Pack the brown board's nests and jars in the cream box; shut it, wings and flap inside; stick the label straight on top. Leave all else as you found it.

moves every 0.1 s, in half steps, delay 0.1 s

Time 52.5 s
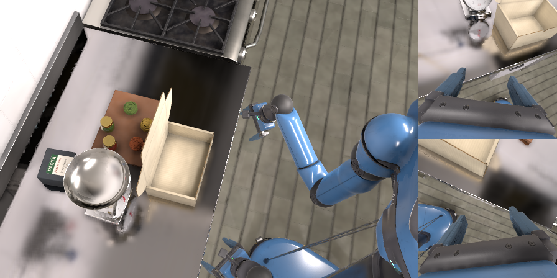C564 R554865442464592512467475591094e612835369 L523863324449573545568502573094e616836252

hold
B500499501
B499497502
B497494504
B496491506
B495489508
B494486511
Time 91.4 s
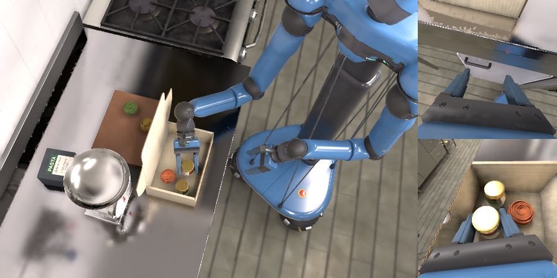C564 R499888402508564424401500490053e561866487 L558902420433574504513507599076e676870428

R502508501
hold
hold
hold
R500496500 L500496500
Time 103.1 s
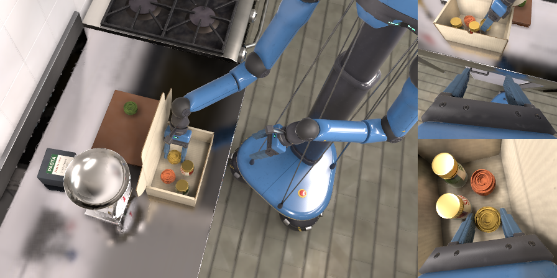C564 R485890418489587452403501524056e560826486 L558862420433574504513508599076e676830428

hold
hold
hold
hold
R505472508
R512444519
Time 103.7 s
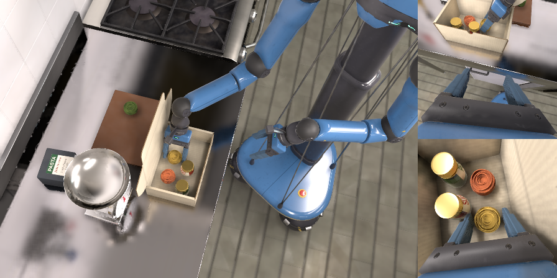C564 R485890418488587451403500524065e561826487 L558862420433574504513508599076e676830428

R532432531502504501500
R550430539503508499500
R560434545504510499500
R562440552506510500500
R555450567507512498500
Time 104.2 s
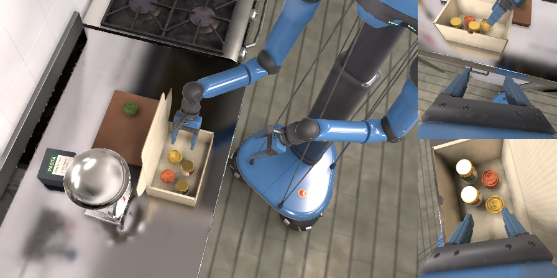C564 R497871428485588454404499529065e576830496 L558862420433574504514507599076e676830428

R541460581507512498500
R517472593509512499500
R493484602511512498503
R472494601510514495500
R455500594510514495505
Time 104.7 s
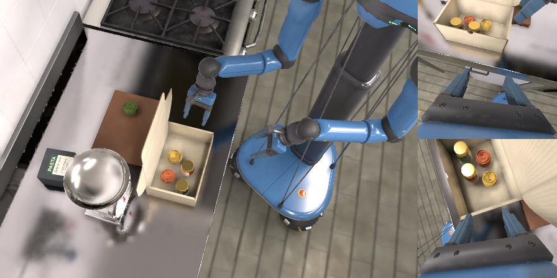C564 R502863452481591463409497540067e585831501 L558862420433574504514508599076e676830428

R441504587511516493500
R429506579511518493500
R416504568511520493500
R410504555509520493505
R404506542506522494500
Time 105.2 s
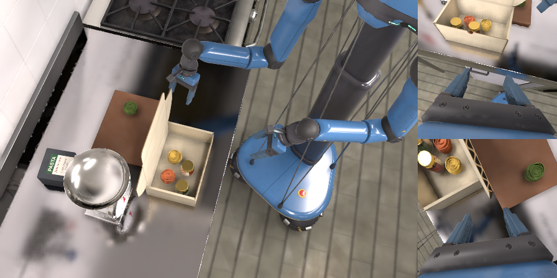C564 R483864474482595474416499555075e568829500 L558862420433574504513508599076e676830428

R401508528506524494500
R398508512506522496500
R398510499503522497500
R404514484503522499500
R410518474502520501500
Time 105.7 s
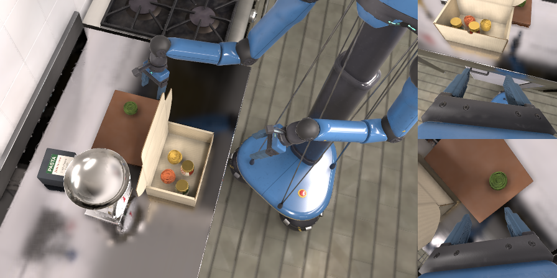C564 R456867478483597482430501571075e542819497 L558862420433574504513508599076e676830428

R425518471499516502500
R443518475499512504500
R462520482
R479522488499504502500
R491514495
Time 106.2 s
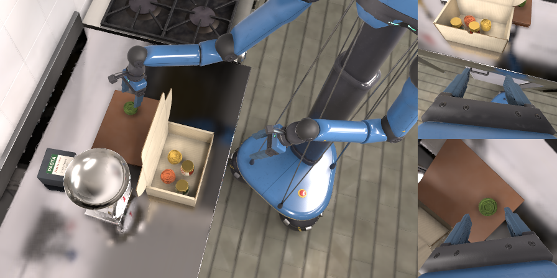C564 R439873472480597484439500579075e530810493 L558862420433574504513508599076e676830428

R499504497
hold
hold
R500518500
R498538499500498500497
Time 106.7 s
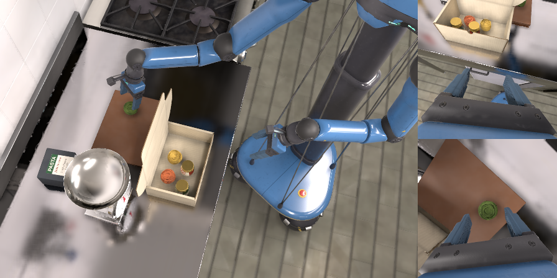C564 R439875471480597484439500579075e529810493 L558862420433574504513508599076e676830428

R497548497
R497552497
R497546497
R497536497500500500497
R499518497
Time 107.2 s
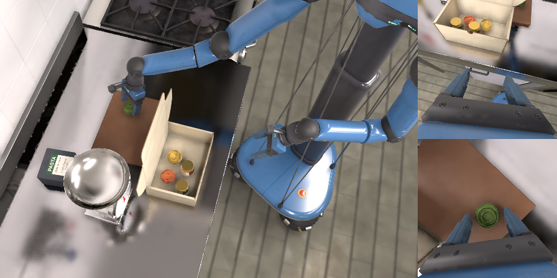C564 R438887471480597484438500579069e524806492 L558862420433574504513508599076e676830428

R500504500499500502497
hold
R502498501500500500497
hold
R500500500500500500497
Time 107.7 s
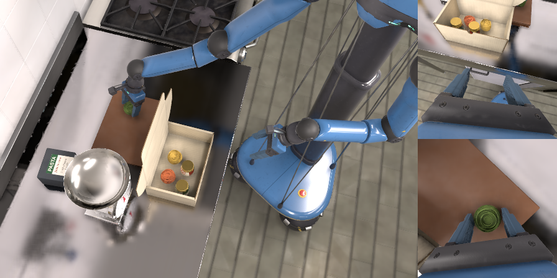C564 R438889470480596484438500579063e524806492 L558862420433574504513508599076e676830428

hold
R500500500500500500497
hold
R500498500500500500497
hold
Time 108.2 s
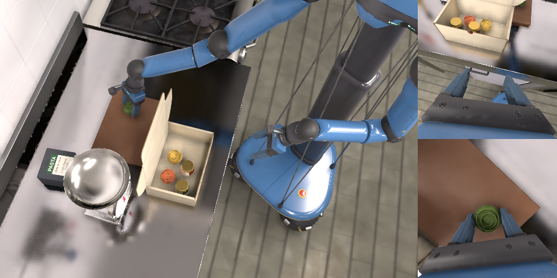C564 R438889470480596484438500579056e524806492 L558862420433574504513508599076e676830428

R500496500
R500484500
R500472500500500500497
R502468501500500500496
R502472501500500500508
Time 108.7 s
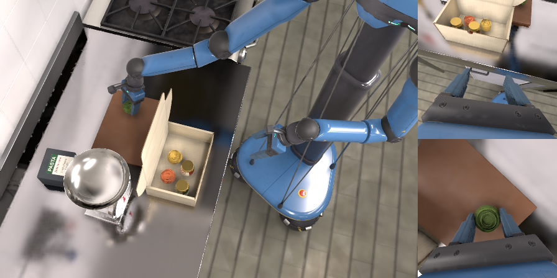C564 R438884470480596484438500579053e527808492 L558862420433574504513508599076e676830428

R500484500
R500496500500500500508
hold
hold
hold
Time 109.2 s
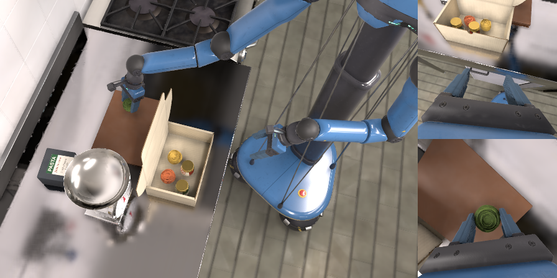C564 R438882470479596484438500579054e527808492 L558862420433574504513508599076e676830428

R500498500500500500508
hold
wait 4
R513482505500498500500
R531466509499496502500
R554460515499490504500
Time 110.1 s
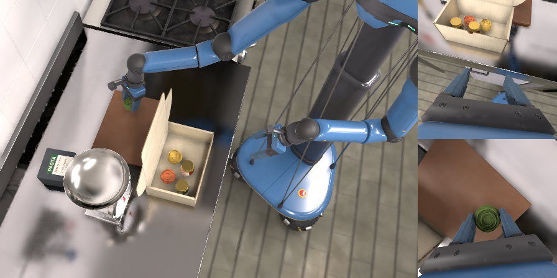C564 R441878471479596483437500578054e532812493 L557862420433574504514507599076e676830428

R575458523497486503500
R590458526495484502500
R596458524495484502500
R598458518497484503500
R598458510495482502500
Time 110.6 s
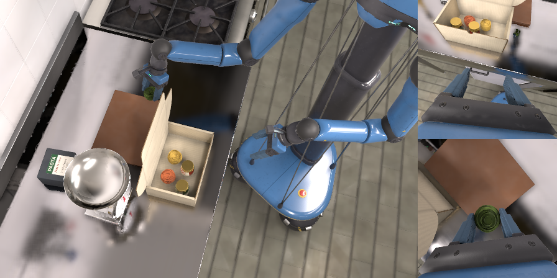C564 R468865478478595476426499567054e556826499 L558862420433574504514508599076e676830428

R599458497495482502500
R599458485494484504500
R595460466492486504500
R589464449492486504500
R578470430492488504500
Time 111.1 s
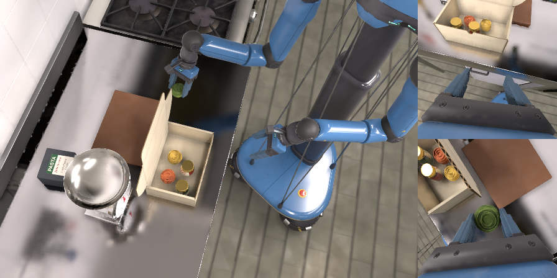C564 R491855471478592468418499557054e578831501 L558862420433574504513508599076e676830428

R565478415492490504500
R548490402490490503500
R532502394490488503500
R519518394492488504500
R508530396495488502500
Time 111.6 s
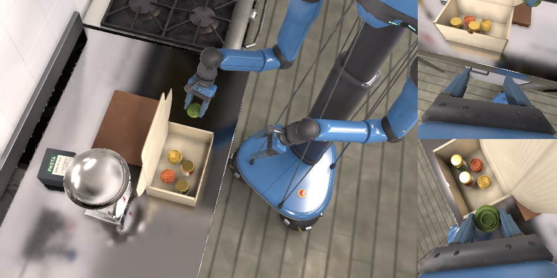C564 R503854445478589460412500548054e583831500 L558862420433574504513508599076e676830428

R501550409503482499500
R497568425510478495500
R498580453518476492500
R501586479524478492500
R502592494521482495500
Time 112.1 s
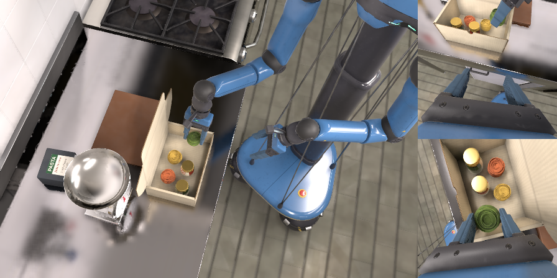C564 R503874428490595469405500530054e573830492 L558862420433574504513508599076e676830428

R502594501514488497500
R503574503507494498500
R501548503502498501511
R500524500
R500506500
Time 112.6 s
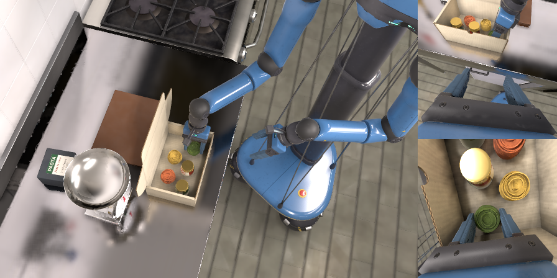C564 R504891428494597475403500524055e571829490 L558862420433574504513508599076e676830428

hold
hold
hold
R501468504500498500500 L495486485503506503500
R502438507499490502500 L489474471505512508500
R499430497496464511500 L486464457509516512500
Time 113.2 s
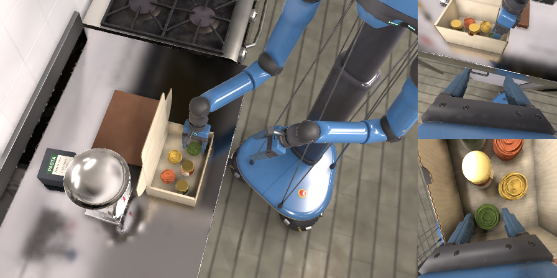C564 R504884429493596474402499521065e572829491 L556859417431572508518506598076e674831429

R496432488495436519500 L483456447512520513500
R494442487496424524500 L479450439514522516500
R495454490495422526500 L477448434514524516500
R498458495494422530500 L477448434513526517500
R503458499493422531497 L479448435512526519491
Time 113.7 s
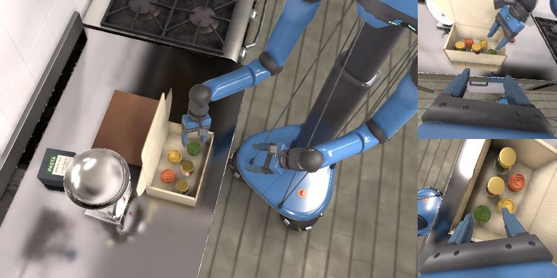C564 R503869426492593464414475455065e572829492 L551846400426558533539498592076e659831424

R508456503495422532500 L481448436512526519500
R508454507494424534500 L481448436512526519484
R509452510493426536500 L481448436512526519500
R511450510493426538497 L481448436512524519491
R511450510490426539500 L481448434512522519500
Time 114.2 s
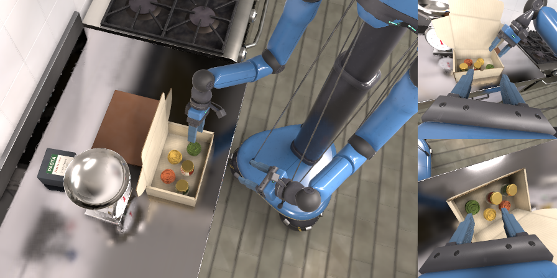C564 R505856428491587452478452415059e575830495 L546831382428539557561497579052e642826404

R514450509490426541500 L481448434514522520500
R514450509491428542500 L483450434514522520500
R513450511491428543500 L484452437512520519500
R513452511489430543500 L487458447509516516500
R516454510488430545497 L490466456508514513500
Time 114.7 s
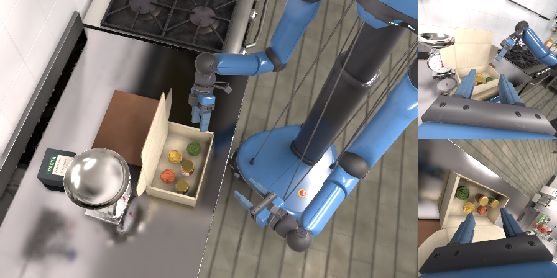C564 R509842431495579439555451433059e577830497 L541818364436518574576501565052e629812383

R516456510488432545500 L493474468507510511500
R514460509488436545500 L496480477505506508500
R512466507490444539500 L498488489
R511472506491454531500
R507478505491466524500 L500500500
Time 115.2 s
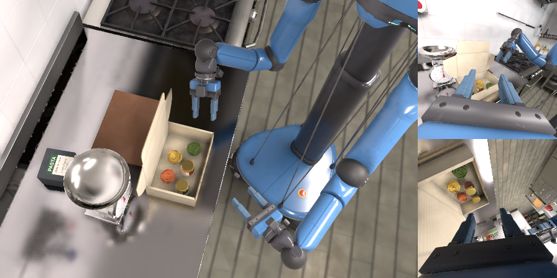C564 R512831433503572431596477481056e575830498 L540813359439510579579504561052e625805376

R505484504493476519500
R504492501497486509500
hold
hold
hold
B502503496
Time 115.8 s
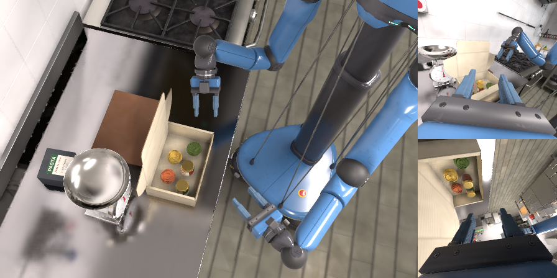C564 R513829434506570429599485494056e574830498 L540813359439511578579503561052e625805376

B506509487
B511516478
B515522470
R501500492 B519527463
B523532455
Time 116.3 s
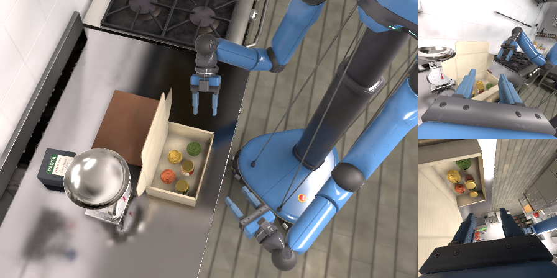C564 R512829435500570428598485486056e578830492 L532813358445511583584504555052e617805366

B526537448
B529541442
B532543438
B535545433
B536548430
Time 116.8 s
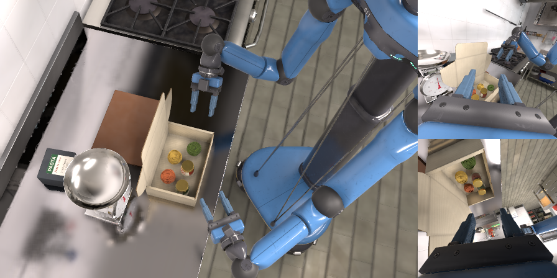C564 R508829436484570430592485465056e586830477 L512813357465511593593504535052e595805346

B537550429
B537550428
B537549428
B536548430
B535547433
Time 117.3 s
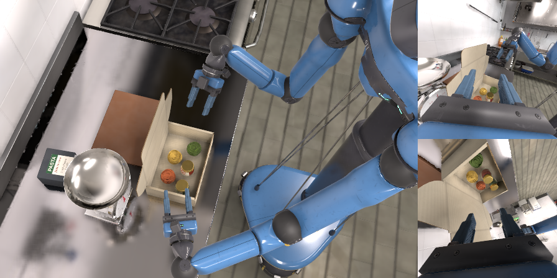C564 R504829439466570437579485441056e590830458 L486813361491510599600504508052e563805329

B532544437
B530541441
B527537447
B523532454
B519527461
